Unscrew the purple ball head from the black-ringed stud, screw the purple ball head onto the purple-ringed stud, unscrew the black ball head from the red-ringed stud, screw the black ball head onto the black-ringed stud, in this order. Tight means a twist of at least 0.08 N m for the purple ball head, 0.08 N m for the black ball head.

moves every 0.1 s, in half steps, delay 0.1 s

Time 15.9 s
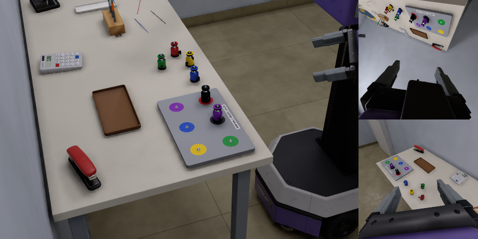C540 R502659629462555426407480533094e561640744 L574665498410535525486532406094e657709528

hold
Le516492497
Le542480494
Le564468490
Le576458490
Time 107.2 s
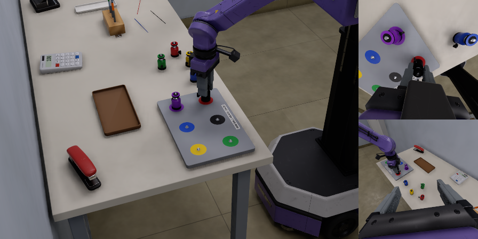C540 R502659630462556426407481533094e561640744 L510724548500600500540500592027e579621538

L503500500502354499500e489484547
L503500500500356497500
L503500500500356497500
L503500500500356500500
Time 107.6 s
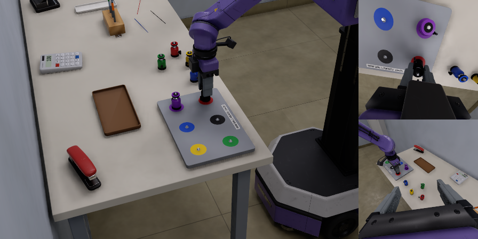C540 R502660630462556426407481533094e561640744 L510724548500600500451500587027e577617548

L503500500500354500500
L503498500499354498500
L503498500499354498500e492496548
L503496500499356498500
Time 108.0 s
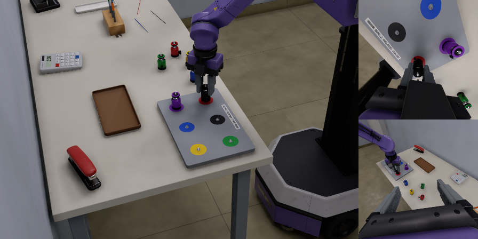C540 R502659630462556426407481533094e561640744 L510723548500600500403500523027e576616557

L501496502500364500500
L501496502500402500500
L501498502500444500500
hold
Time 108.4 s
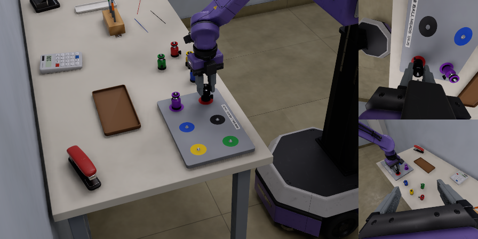C540 R502659629462556426407481533094e561640744 L510723548500600500409500459027e575616562

hold
hold
hold
L503486495500494500500
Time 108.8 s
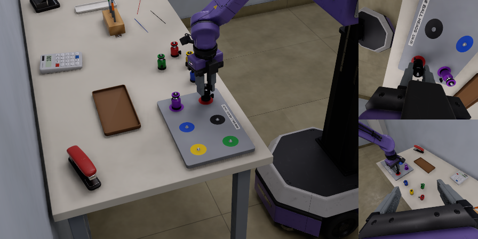C540 R502659629462556426407481533094e561640744 L510723548500600500413500451027e575616563

L506472485500486500500
L514462457500474500500
L523462430500466500500
L530474406500458500500
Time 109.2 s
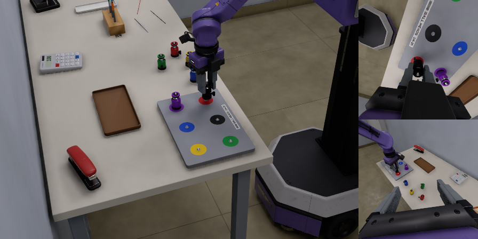C540 R502659630462555426407481533094e561640744 L512719545500600500418500443027e576614563

L531490398500456500500
L528508408500458500500
L525520426500466500500
L515524452500476500500
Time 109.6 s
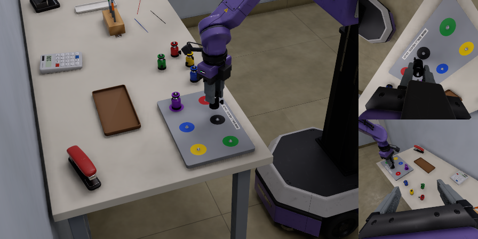C540 R502659629462556426407481533094e561640744 L516718529500600500434500425027e578612557

L509522472500484500500
L504516489499490498500
L502510496
hold
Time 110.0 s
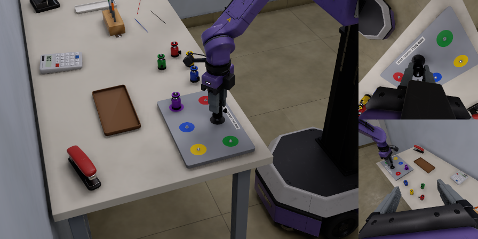C540 R502659629462556426407481533094e561640744 L518721524500600500441500419027e577614554

hold
hold
L500504500
L500510500
L500514500
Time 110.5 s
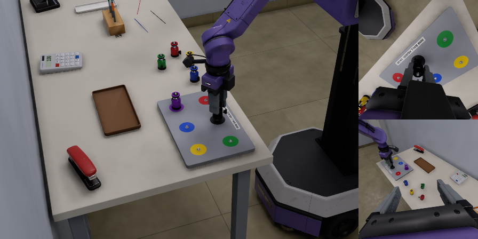C540 R502659629462555426407481533094e561640744 L518722524500600500441500419027e577614554

L500514500
L500510500
L500508500501508502500
L500508500501546502500
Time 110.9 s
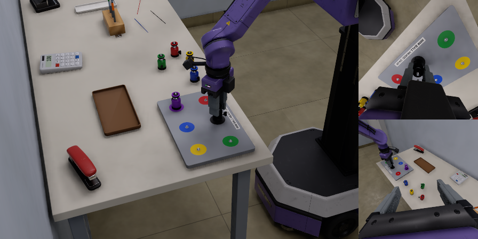C540 R502659630462555426407480533094e561640744 L518723524500600500441500419027e576616553

L500508500500590500500
L500508500500624500500
L500508500500640500500
L500508500502644499500
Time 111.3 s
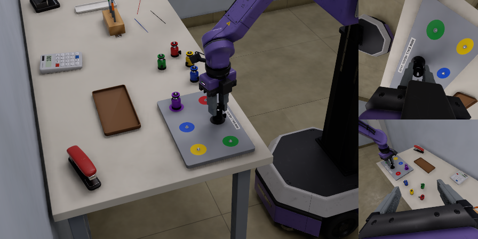C540 R502659630462555426407480533094e561640744 L518723524500600499411500455027e577615550

L501508502502646499500
L501508502502646499500e520508442
L501508502502648499500
L501508502502648499500
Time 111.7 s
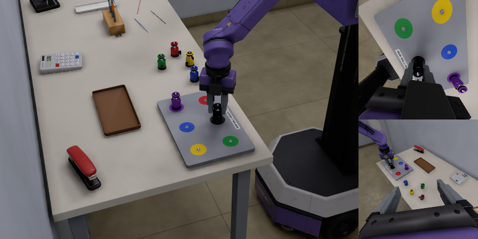C540 R502659630462555426407481533094e561640744 L518724524500600499410500543027e581616540

L501508502502648499500
L501508502502646499500
L501508502502646499500
L501508502502646499500
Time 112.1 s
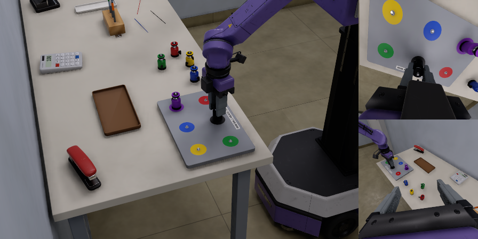C540 R502659630462555426407481533094e561640744 L518724524499600500461500592027e583617534

L501508502500648500500e520528448
L501508502500648500500e521530450
L501506502500646500500e519534451
L502506499500646500500
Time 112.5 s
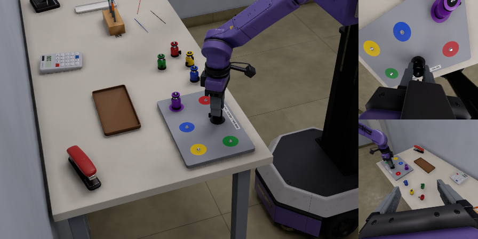C540 R502659630462555426407480533094e561640744 L518724524500600500541500591027e587621526

L502506499500646500500
L500506500500648500500
L500504500500648500500
L500504500500646500500e516538466
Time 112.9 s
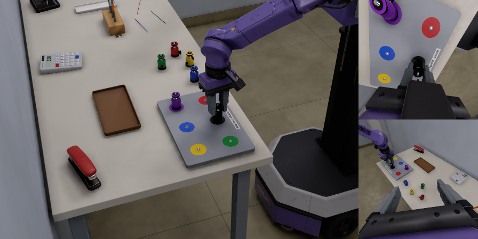C540 R502659630462555426407481533094e561640744 L518724524500600500594500533027e590626520

L500504500500646500500
L500504500500646500500
L500504500500640500500
L500504500500602500500
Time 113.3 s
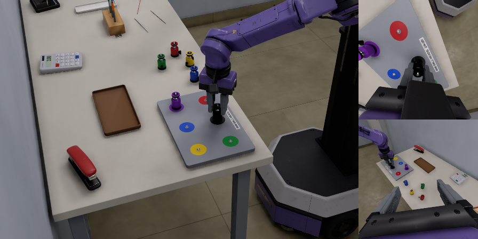C540 R502659629462555426407481533094e561640744 L518724524500600500589500454027e592631515

L500502500500558500500
hold
hold
hold
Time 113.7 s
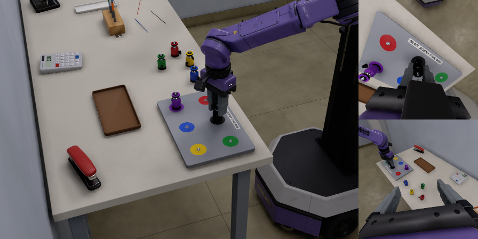C540 R502659630462555426407481533094e561640744 L518724524500600500567500426027e593633513

hold
L500502500500484500511
L500500500500462500500
L500498500500424500500e496486508
L500496500500392500500
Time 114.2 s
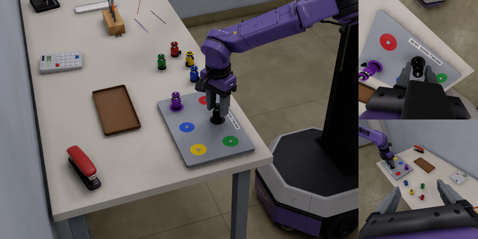C540 R502659629462556426407481533094e561640744 L518724524500600500573500431038e593633514

L500494500500368500500
L500494500500358500500
L499494498500354500500e487466528
L500496500500354500500
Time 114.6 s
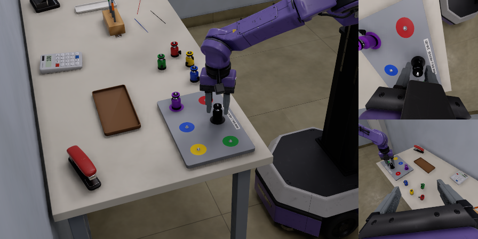C540 R502659629462555426407481533094e561640744 L518723524500600500600500500038e591627518

L502498499502354499500
L500498500500354500500
L500500500500354500500e482472538
L500500500500354500500
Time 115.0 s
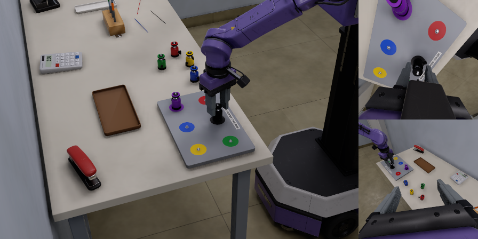C540 R502659629462556426407481533094e561640744 L518723524500600500575500567038e589623522

L502500499500354500500
L500500500500354500500
L500500500500354500500
L500498500500354500500
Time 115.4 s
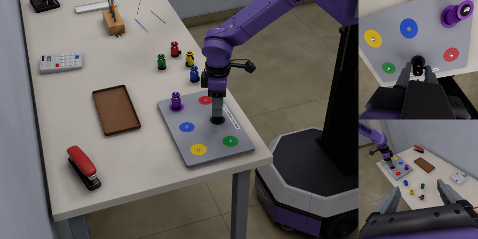C540 R502659629462556426407481533094e561640744 L518723524500600500502500600038e586619529

L500500500500354500500e481486544
L499502498500354500500
L500504497500354500500
L500504497500354500500
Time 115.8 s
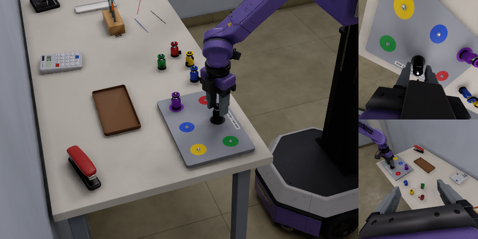C540 R502659630462555426407481533094e561640744 L518723524500600500421500561038e582616539

L500502500500354500500
L500502500500362500500
L500502500500400500500
hold
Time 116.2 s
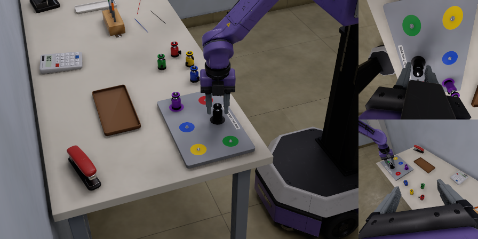C540 R502659630462556426407481533094e561640744 L518724524500600500400500494038e579615545

L500500500
L500500500500496500462
hold
hold
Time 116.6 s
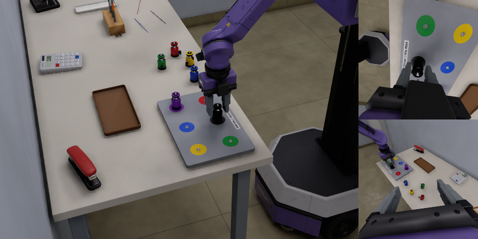C540 R502659629462556426407481533094e561640744 L518724524500600500404500470030e578615547

hold
L500500500500508500500
L500500500500546500500
L500500500500590500500
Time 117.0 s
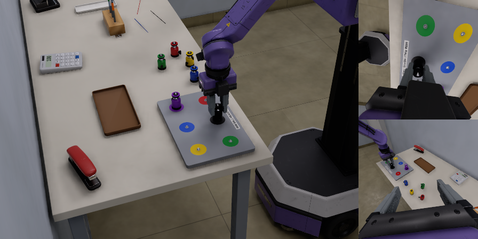C540 R502659629462556426407481533094e561640744 L518724524500600500404500472027e578615547

L500500500500624500500
L501500502501640502500
L501500502501644502500e525506441
L501500502502644499500
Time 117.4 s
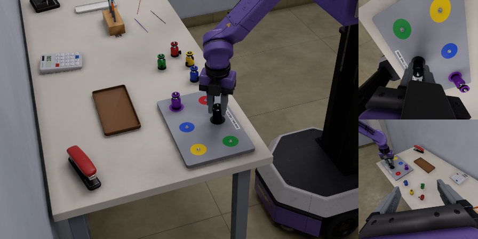C540 R502659630462555426407481533094e561640744 L518724524500600499407500538027e580615542

L501500502502644499500
L501500502502644499500
L501500502500646500500
L501500502500646500500
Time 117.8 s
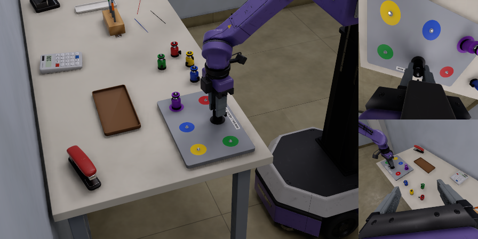C540 R502659629462556426407481533094e561640744 L518724524500600500474500597027e584618532

L501500502500646500500
L501500502500644500500e521530450
L501500502500644500500
L501500502500644500500
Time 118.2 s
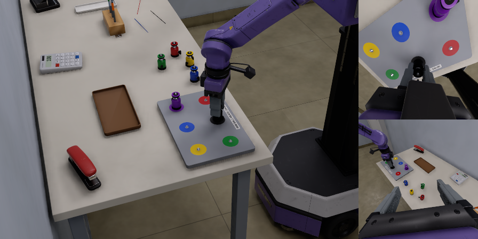C540 R502659629462556426407481533094e561640744 L518724524500600500553500585027e588622524

L500500500500644500500
L500500500500646500500
L500500500500646500500
L500500500500646500500e521536465
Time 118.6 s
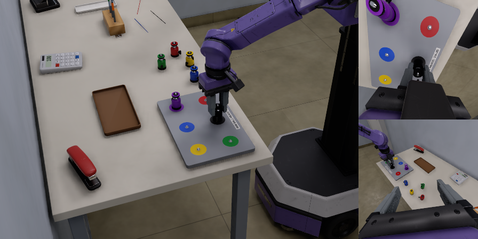C540 R502659630462555426407481533094e561640744 L518724524500600499596500529027e590626520

L500500500500644500500
L500500500500644500500
L500500500502644499500
L500500500500646500500
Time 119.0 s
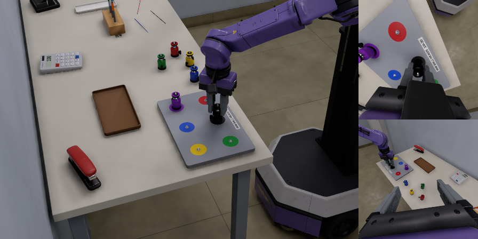C540 R502659629462556426407481533094e561640744 L518724524500600500587500450027e592631515

L500500500500646500500e512534480
L500500500500638500500
L500500500500600500500
hold
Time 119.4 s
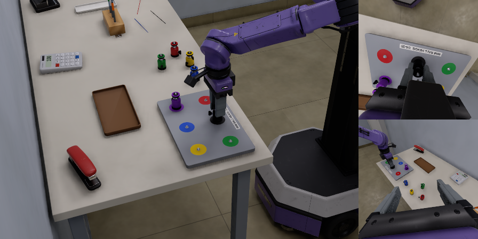C540 R502659629462556426407481533094e561640744 L518724524500600500524500403027e594636512

hold
hold
hold
hold
L500498500500470500511
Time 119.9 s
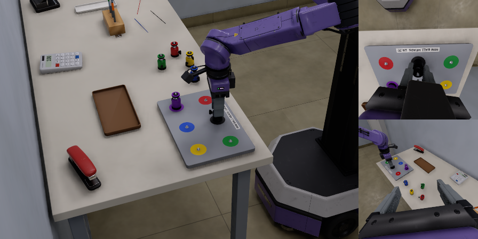C540 R502659629462555426407481533094e561640744 L518724524500600500509500400027e595638511

L500496500500438500500
L500496500500400500500e495480509
L500496500500376500500
L500496500500360500500
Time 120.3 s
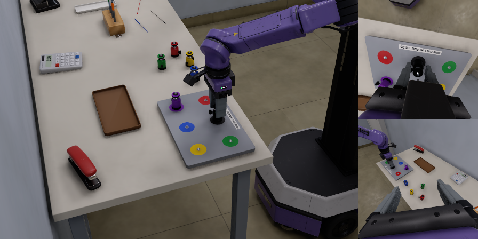C540 R502659630462556426407481533094e561640744 L518724524500600500544500410038e594635512

L500496500500354500500
L500498500500352500500e489468522
L500498500500352500500
L500500500500352500500
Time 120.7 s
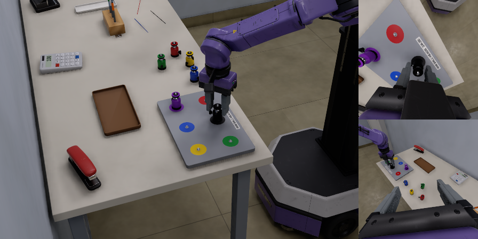C540 R502659629462556426407481533094e561640744 L518723524500600500592500460038e592631515

L500498500500352500500
L500498500500352500500e484470531
L500498500500352500500
L500500500502352499500
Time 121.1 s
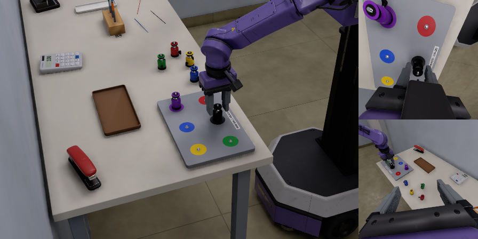C540 R502659629462556426407481533094e561640744 L518723524500600500591500542038e590625520

L502500499502352499500
L502500499500352500500
L500500500500352500500
L500500500500352500500e480478545
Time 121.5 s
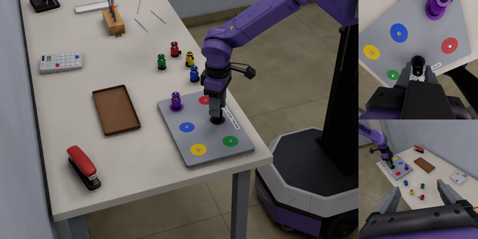C540 R502659629462556426407481533094e561640744 L518723524500600500520500598038e586619528

L500500500500352500500
L499500498500352500500
L500502497500352500500
L500502500500352500500
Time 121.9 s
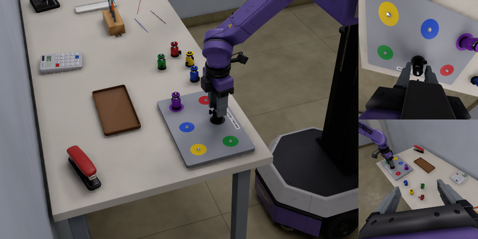C540 R502659629462556426407481533094e561640744 L518724524500600500440500580038e583616536

L500502500500352500500
L500502500500354500500e482496545
L500502500500360500500
L500502500500400500500
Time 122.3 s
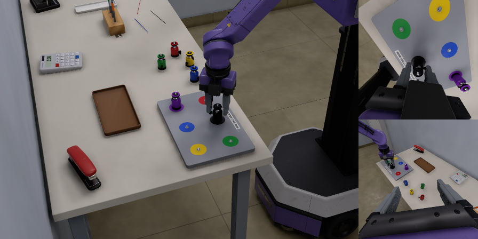C540 R502659630462556426407481533094e561640744 L518724524500600500402500520038e580615543

L500502500500444500500
hold
L500500500500496500462
hold
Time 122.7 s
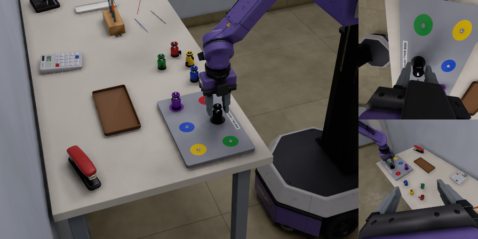C540 R502659630462556426407481533094e561640744 L518724524500600500403500476038e579616546

L502500499500500500500
hold
L502500499500508500500
L502500499500546500500
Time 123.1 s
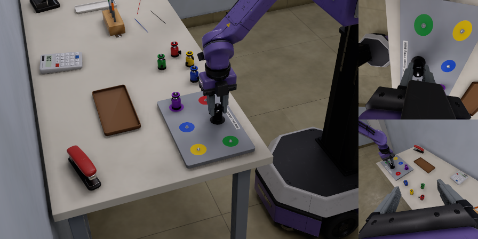C540 R502659630462555426407481533094e561640744 L518724524500600500403500476027e579616546

L500500500500590500500
L500500500500624500500
L500500500500640500500
L500500500500644500500
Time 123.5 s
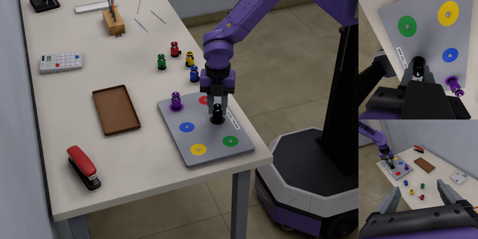C540 R502659630462555426407481533094e561640744 L518724524500600499406500533027e581616541

L500500500502644499500
L500500500502644499500e523516443
L500500500502644499500
L500500500500646500500
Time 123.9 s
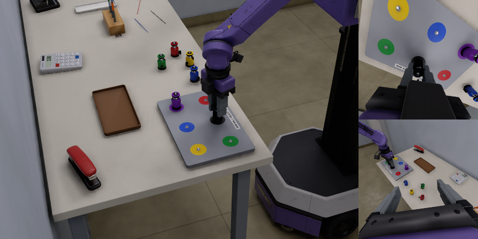C540 R502659629462555426407481533094e561640744 L518724524500600500451500587027e583617535

L500500500500646500500
L500500500500646500500
L500500500500644500500
L500500500500644500500e522530454
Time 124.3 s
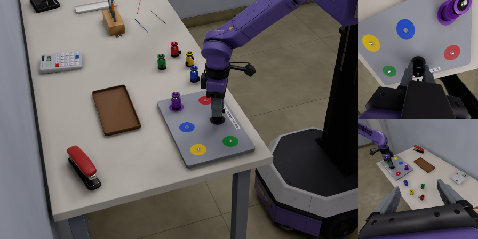C540 R502659629462556426407481533094e561640744 L518724524500600500530500595027e586621527

L500500500500644500500
L500500500501644502500
L500500500501644502500
L500500500501646502500
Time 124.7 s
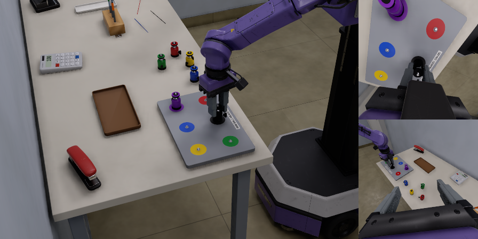C540 R502659629462555426407481533094e561640744 L518724524500600500590500543027e589625520

L500500500500646500500e516536469
L501500502500646500500
L501500502500644500500
L501500502500644500500
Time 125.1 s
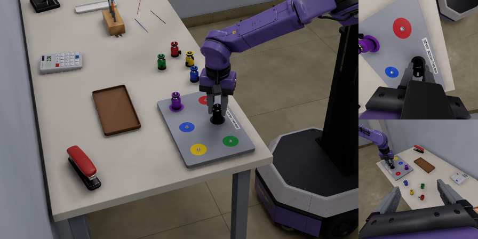C540 R502659629462556426407481533094e561640744 L518725524500600500589500454027e592632514

L501500502500644500500e514534479
L501500502500646500500
L501500502500638500500
L500498500500600500500
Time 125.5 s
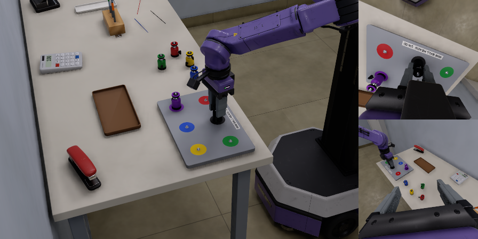C540 R502659629462556426407481533094e561640744 L518725524500600500528500404027e594637511

L500498500500556500500
hold
hold
hold
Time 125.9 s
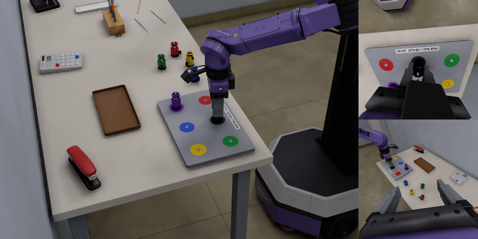C540 R502659629462556426407481533094e561640744 L518725524500600500504500400027e595638511

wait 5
L500496500500472500511
L500494500500440500500
L501494502500402500500e496480508
L501494502500376500500
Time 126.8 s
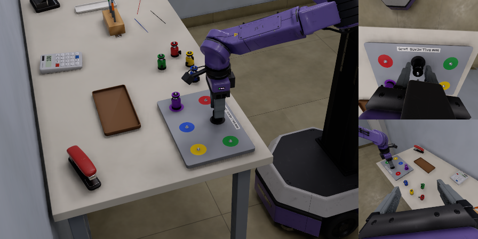C540 R502659629462555426407481533094e561640744 L518724524500600500529500404038e594636512

L501496502500360500500
L500496500500354500500e489470519
L500498500500352500500
L500498500502352499500
